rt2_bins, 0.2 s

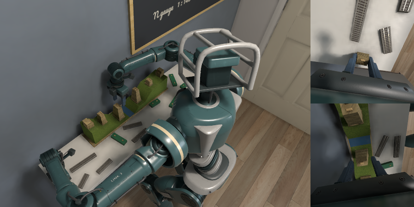R 458 77 135, 0 0 -100, -100 -5 0, 52. L 357 510 22, 0 0 -100, -100 7 0, 33. Base. Camera -199 566 1034, 42 -51 -75, -74 -67 3

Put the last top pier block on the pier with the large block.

0 122 95 143 128 127 144 158 127 126 137 128 128 128 255 128 128 128
